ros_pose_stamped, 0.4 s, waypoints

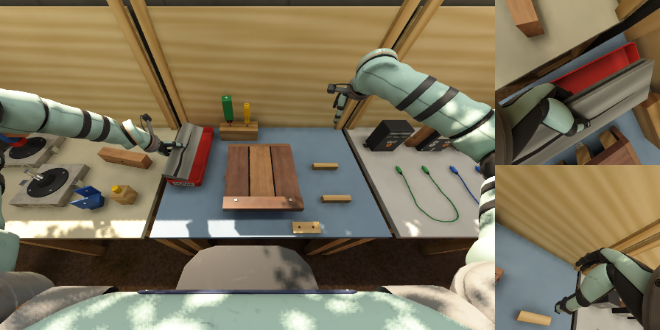R 570 -308 1097, -1 1 -100, 95 -32 -1, 71, tips 12 -3 105, 18 81 106, 3 81 106. L 539 261 942, 36 -85 -39, -2 -42 91, 15, tips 13 -25 104, 19 -53 105, 4 -53 106. Base. Head 0 52. Camera 91 1 1456, 58 0 -82, 0 -100 0
right_pose: {position: {x: 0.5701, y: -0.3075, z: 1.0967}, orientation: {x: -0.813, y: -0.583, z: 0.001, w: 0.006}}
right_gripper: {position: 0.0713}
right_thumb: {thumb_x: 0.0124, thumb_y: -0.0028, thumb_z: 0.1045}
right_index: {index_x: 0.0179, index_y: 0.0812, index_z: 0.1057}
right_middle: {middle_x: 0.0033, middle_y: 0.0809, middle_z: 0.1055}
left_pose: {position: {x: 0.5388, y: 0.2609, z: 0.9421}, orientation: {x: 0.828, y: 0.091, z: 0.161, w: 0.529}}
left_gripper: {position: 0.0148}
left_thumb: {thumb_x: 0.0132, thumb_y: -0.0254, thumb_z: 0.1039}
left_index: {index_x: 0.0191, index_y: -0.0527, index_z: 0.1052}
left_middle: {middle_x: 0.0040, middle_y: -0.0530, middle_z: 0.1056}
base: {forward: 0.0000, left: 0.0000, turn_left: 0.000}
head: {pan: -0.001, tilt: 0.908}

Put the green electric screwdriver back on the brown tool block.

right_pose: {position: {x: 0.5703, y: -0.3087, z: 1.0963}, orientation: {x: -0.813, y: -0.583, z: 0.001, w: 0.007}}
right_gripper: {position: 0.0719}
right_thumb: {thumb_x: 0.0125, thumb_y: -0.0029, thumb_z: 0.1045}
right_index: {index_x: 0.0179, index_y: 0.0816, index_z: 0.1057}
right_middle: {middle_x: 0.0034, middle_y: 0.0809, middle_z: 0.1054}
left_pose: {position: {x: 0.5900, y: 0.2474, z: 0.9200}, orientation: {x: 0.881, y: 0.059, z: 0.187, w: 0.431}}
left_gripper: {position: 0.0000}
left_thumb: {thumb_x: 0.0172, thumb_y: -0.0534, thumb_z: 0.0910}
left_index: {index_x: 0.0163, index_y: -0.0297, index_z: 0.0942}
left_middle: {middle_x: 0.0041, middle_y: -0.0435, middle_z: 0.1013}
base: {forward: 0.0000, left: -0.0001, turn_left: -0.001}
head: {pan: 0.001, tilt: 0.906}
